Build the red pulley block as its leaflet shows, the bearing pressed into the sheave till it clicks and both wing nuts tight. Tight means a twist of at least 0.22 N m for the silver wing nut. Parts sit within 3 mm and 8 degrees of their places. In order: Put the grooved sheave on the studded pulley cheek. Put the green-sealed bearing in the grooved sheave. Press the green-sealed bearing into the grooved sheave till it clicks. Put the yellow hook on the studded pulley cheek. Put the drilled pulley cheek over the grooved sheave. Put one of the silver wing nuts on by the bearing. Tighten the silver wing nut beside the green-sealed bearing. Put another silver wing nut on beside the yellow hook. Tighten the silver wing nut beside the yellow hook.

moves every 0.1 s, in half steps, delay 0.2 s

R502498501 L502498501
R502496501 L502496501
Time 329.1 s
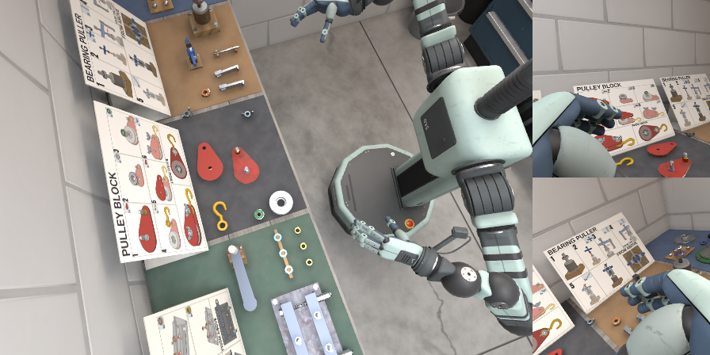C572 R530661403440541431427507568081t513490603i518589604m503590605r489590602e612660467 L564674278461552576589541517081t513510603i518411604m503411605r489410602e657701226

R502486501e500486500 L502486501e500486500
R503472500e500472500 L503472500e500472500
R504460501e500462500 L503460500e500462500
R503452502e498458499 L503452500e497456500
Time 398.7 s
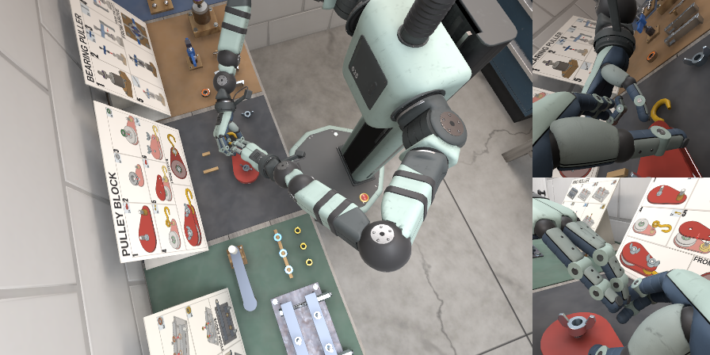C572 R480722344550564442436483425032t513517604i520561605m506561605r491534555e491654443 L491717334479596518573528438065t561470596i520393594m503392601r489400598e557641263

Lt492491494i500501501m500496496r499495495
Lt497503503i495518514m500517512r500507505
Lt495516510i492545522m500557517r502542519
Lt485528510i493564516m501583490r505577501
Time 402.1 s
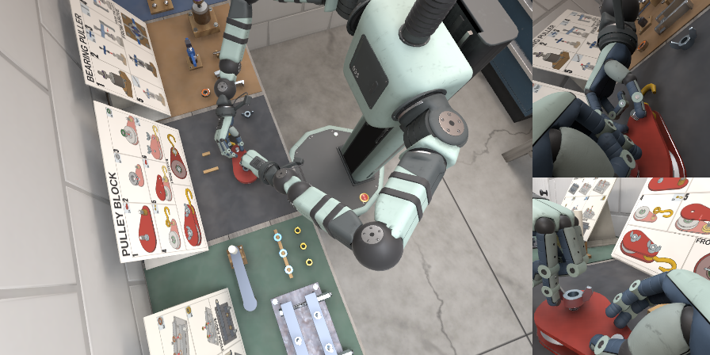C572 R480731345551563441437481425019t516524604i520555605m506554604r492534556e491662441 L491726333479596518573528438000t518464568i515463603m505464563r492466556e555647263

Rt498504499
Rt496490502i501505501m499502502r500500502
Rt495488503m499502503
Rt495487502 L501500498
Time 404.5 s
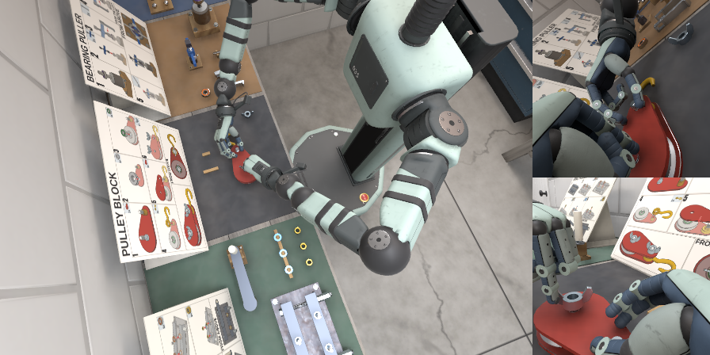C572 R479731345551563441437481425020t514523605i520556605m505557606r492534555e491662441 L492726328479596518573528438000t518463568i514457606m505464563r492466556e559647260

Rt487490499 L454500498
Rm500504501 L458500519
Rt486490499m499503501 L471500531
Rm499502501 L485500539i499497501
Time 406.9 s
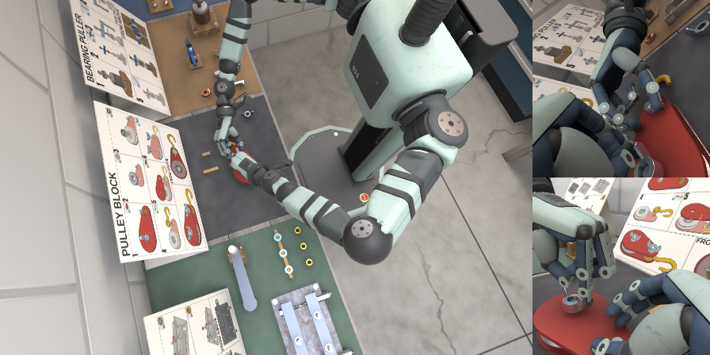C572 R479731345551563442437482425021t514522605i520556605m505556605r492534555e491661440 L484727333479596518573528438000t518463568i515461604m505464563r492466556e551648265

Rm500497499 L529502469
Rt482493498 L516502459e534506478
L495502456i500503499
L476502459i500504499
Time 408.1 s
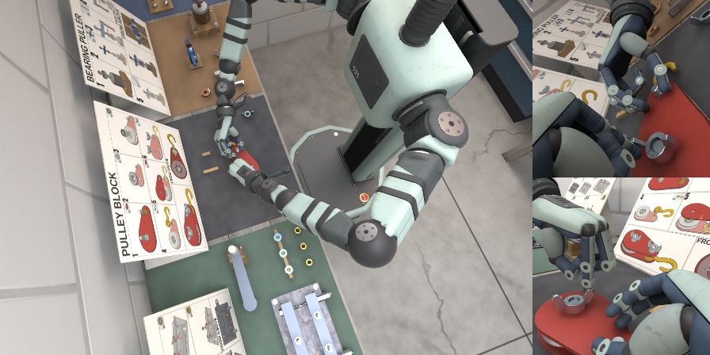C572 R480731345551563442437482425020t513523604i520556605m505555605r492534555e491661440 L481727328479596518573528438000t518463568i515463604m505464563r492466556e552648265

Rm500501500 L508468496496486495500i499498501
L511476488492472487500
L515484486490460480500e497464510
Rt485493500 L516490485490456477500i500499500e488464519
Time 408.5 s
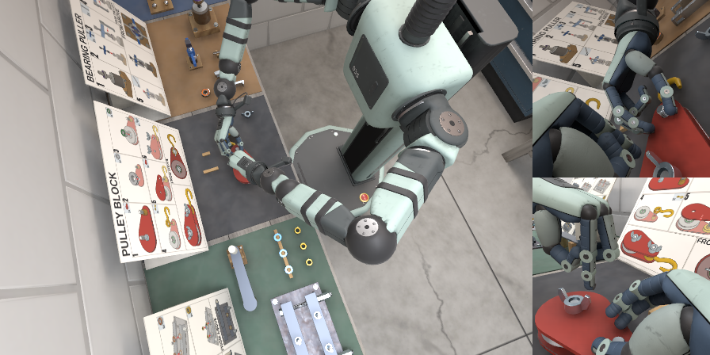C572 R480731345551563442437482425019t513523604i520556605m505555605r492534555e491661440 L482722331480597516576526441000t518463568i515461604m505464563r492466556e552644265

Rm500500501 L511494488492470484500
Rm500500501
hold
Rt485492499
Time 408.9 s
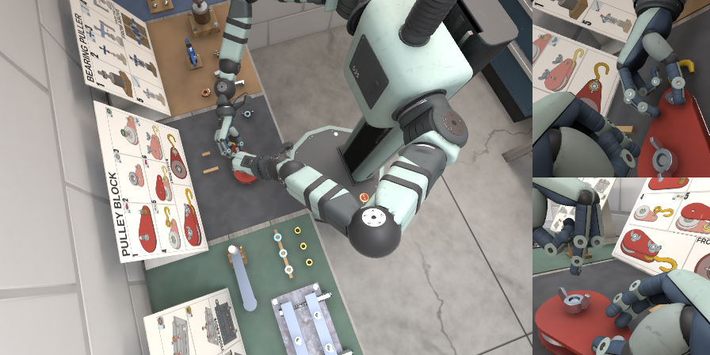C572 R480731345551563442437482425019t514524604i520556605m505556605r492534555e491661440 L486719328490599506592512463000t518463568i515460604m505464563r492466556e551636268

Rt485492499
hold
Rt485491499
hold
Rm499501500
Rm499502501
hold
L500502500
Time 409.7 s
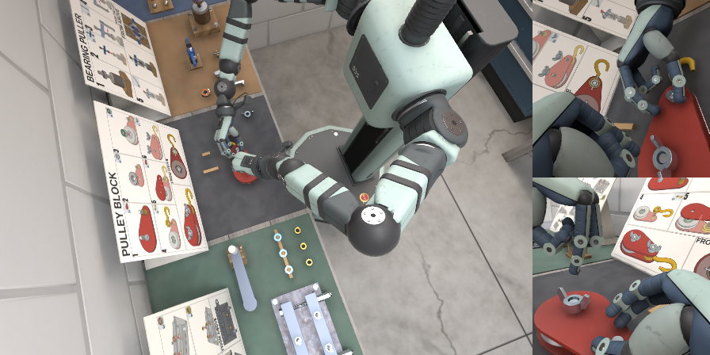C572 R480731345551563441437482425019t514523604i520556605m505555605r492534555e491661440 L486719328491599506592511463000t518463568i515460604m505464563r492466556e550636269

L505500496498488493500
L514494488493468482500
Rt486492500 L512492487491464483500
L506496492
Rm499503502
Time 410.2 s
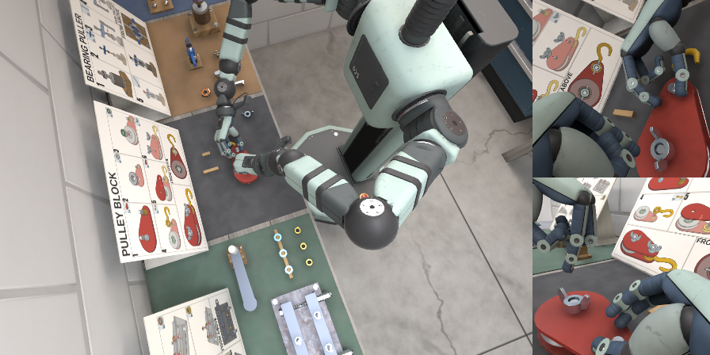C572 R480731345551563442437481425019t514523604i520556605m505555605r492534555e491661441 L488719326498600502597503477000t518463568i515460604m505464563r492466556e548633272

hold
hold
Rm499503501 L494502501504512505500
L489506502506524512500
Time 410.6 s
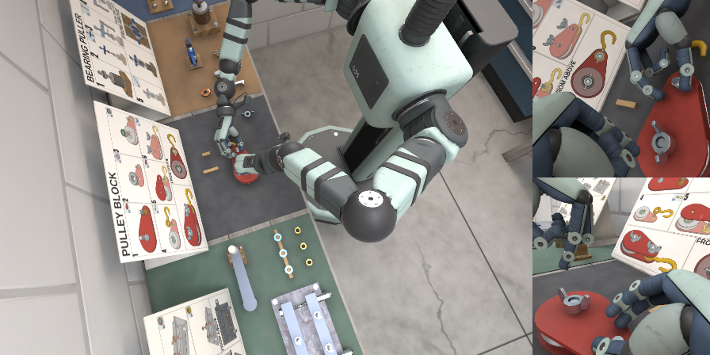C572 R480731345551563441437481425019t514524604i520556605m505555605r492534555e491661440 L488719325499600500598501482000t518463568i515460604m505464563r492466556e547631274

L488508499506528515500
Rt487491499 L487506500508528516500
L487506500509530514500
Rt487490500 L487506500509530514500
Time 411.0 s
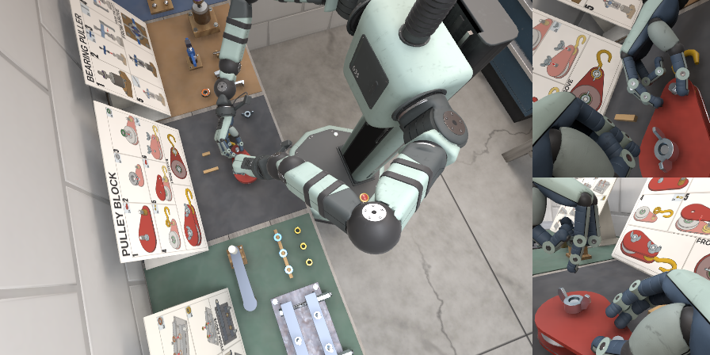C572 R480731345551563441437481425019t514524604i520556605m505555605r492534555e491661441 L486720326491600505593510465000t518463568i515460604m505464563r492466556e550635270

L487506500508528516500
Rm500504502 L487508500506528515500
R504524505t487491500 L490514500506524512500
L493520500506518509500e503532492
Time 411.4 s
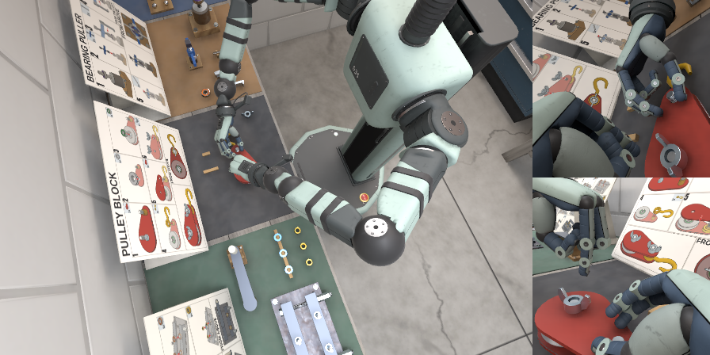C572 R480731345551563441437481425019t514523604i520556605m505555605r492534555e491661440 L483721326482598513582522447000t518463568i515460604m505464563r492466556e554641265

L494524501504510505500
L497524500
L500516500
hold
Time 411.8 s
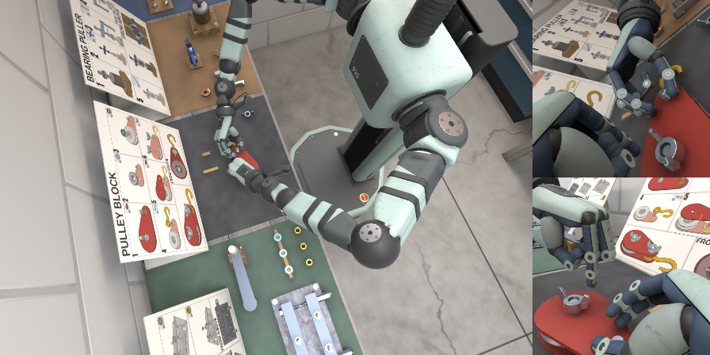C572 R479731345551563441437481425020t514523604i520556605m505555605r492534555e491662441 L481725326479596518574528439000t518463568i515460604m505464563r492466556e554647264

Rm499504502
hold
L500500503
L501502516
L504502531
L513502535
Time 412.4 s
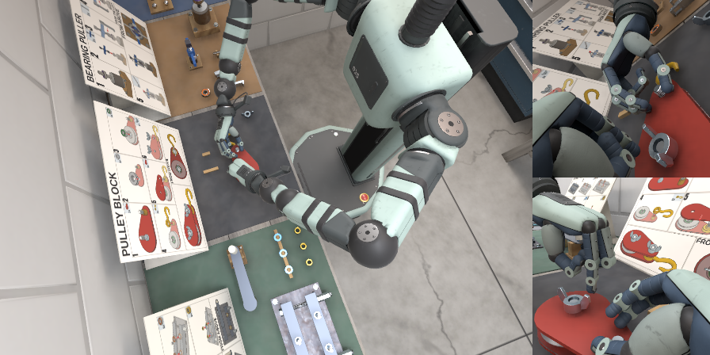C572 R479731345551563441437481425020t514523604i520556605m505555605r492534555e491662441 L481727326479596518574528439000t518463568i515460604m505464563r492466556e553648264

L524502528
L535500517i499497501
L540500503
L538500486i500498501
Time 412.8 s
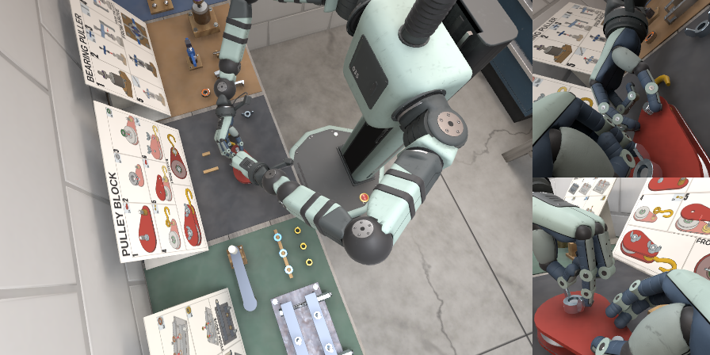C572 R479731345551563441437481425020t514523604i520556605m505555605r492534555e491662441 L484727333479596518574528439000t518463568i514459604m505464563r492466556e551648265

L531502473i500501500
L516502462i501504499
Rt487490500 L503500457
L497486470i501506498e522496487
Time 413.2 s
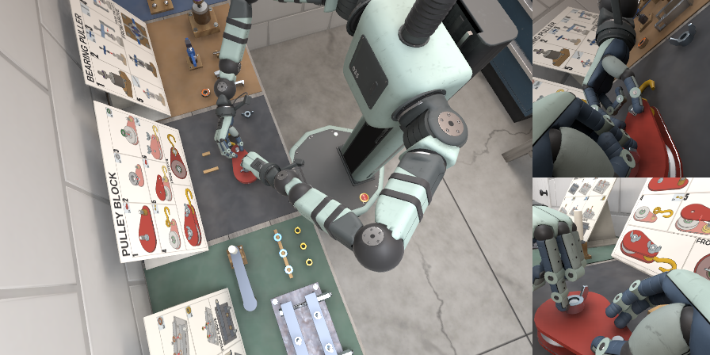C572 R480731345551563441437481425019t514524604i520556605m505555605r492534555e491662441 L492727331479596518574528439000t518463568i513452607m505464563r492466556e557648262

L497472488i500506498
Rm499505502 L494472498496490495500i500504499
L493478502496480489500i500504499
L492486504494474485500i500501500
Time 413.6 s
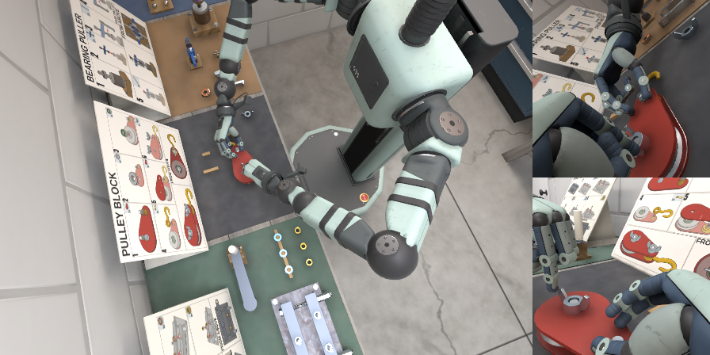C572 R479731345551563441437481425020t514523604i520556605m505555605r492534555e491661441 L492724325479596518574528439000t518463568i514459605m505464563r492466556e562646259

L492492504492470484500
L490494503491466486500i500499500
L489496502491464483500i500499500
L489496502490462480500
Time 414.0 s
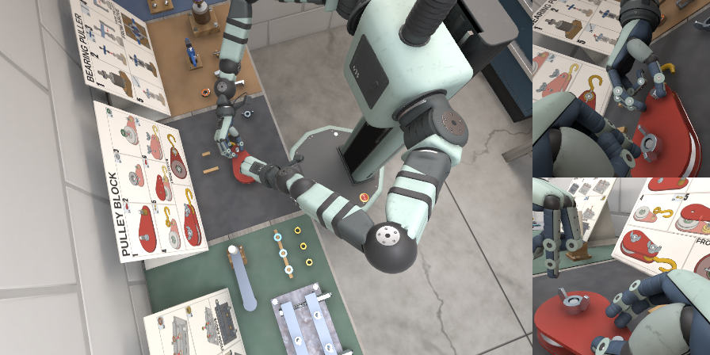C572 R479731345551563441437481425020t514523604i520556605m505556605r492534555e491662440 L491721325486598511586518453000t518463568i515461604m505464563r492466556e558640262

L488496503490460480500i500499501
L492498501494474488500i500499500
L497498500498490496500i500499500
Li499498501
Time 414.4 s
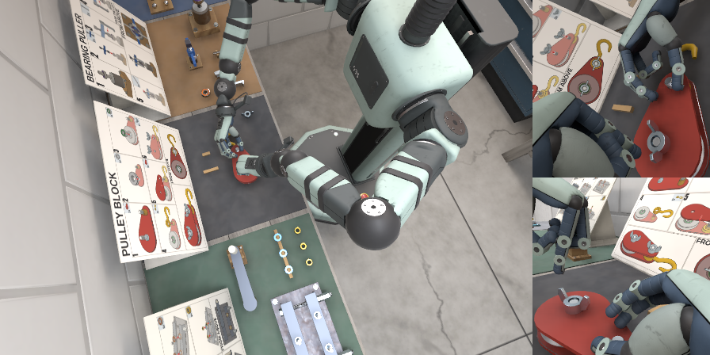C572 R479731345551563441437481425020t514523604i520556605m505556605r492534555e491662440 L489720326498600501598503479000t518463568i515462604m505464563r492466556e548632273

hold
Rt488490500 Li500501500
Lt500499507i500495502m500500503
Lt498507524i500478504m500496518
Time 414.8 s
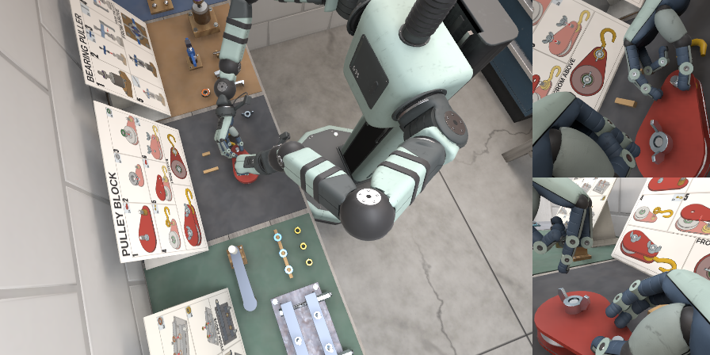C572 R479731345551563441437481425020t514523604i520556605m505556605r492534555e491662441 L489720326499600500599501483000t518463568i514459605m505464563r492466556e546630275

Lt496527535i501463502m499476536
Lt496543527i503458498m500456536
Lt497538512i505472496m500457522
Lt499524501i505484496m502469506
